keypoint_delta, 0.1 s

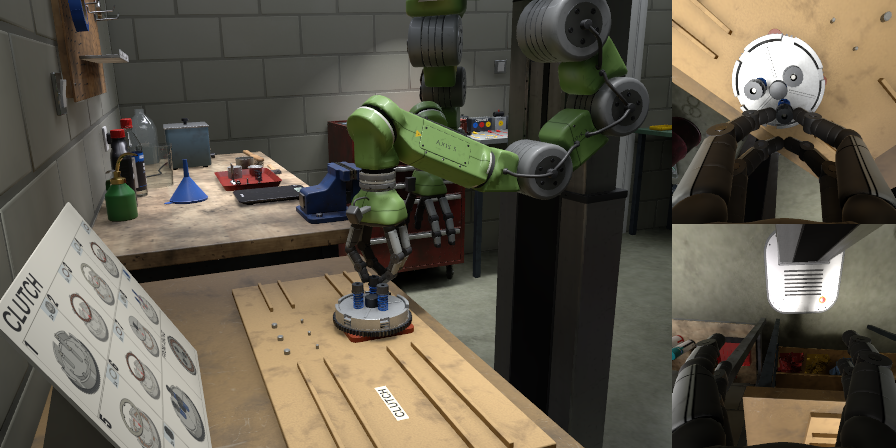R 197 374 1285, 0 100 0, 38 0 -93, 126, tips 18 -74 147, 18 74 147, -18 74 147, -18 -74 147. L 61 341 933, 0 100 0, -83 0 56, 17, tips 19 16 147, 18 -16 146, -18 -7 144, -18 7 144. Base. Camera 430, -1 26 97, 100 4 0

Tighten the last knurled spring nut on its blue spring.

L501500500495500503503500498t500503500i500496500m500494500r500505500 B500500500
